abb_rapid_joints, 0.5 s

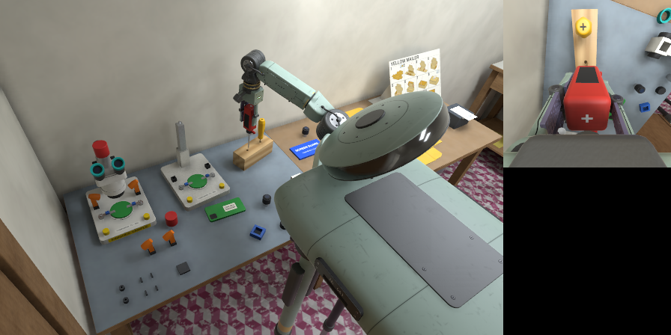R joints 51 110 -76 76 -73 108 -76, 775 -103 245, 0 -1 -100, -96 -26 0, 41. Torso joints 620. Base. Camera -162 492 1036, 60 -40 -69, -50 -86 6
MoveAbsJ [51.4,110.4,-76.2,75.8,-73.1,107.6,-75.8], vmax, fine, tool0;
g_MoveTo 41.4;
Set_torso [619.8];
Set_base [0.0,0.0,0.0];

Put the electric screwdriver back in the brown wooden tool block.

MoveAbsJ [51.1,109.5,-76.9,76.2,-73.9,106.8,-76.7], vmax, fine, tool0;
g_MoveTo 31.8;
Set_base [0.1,0.0,0.0];
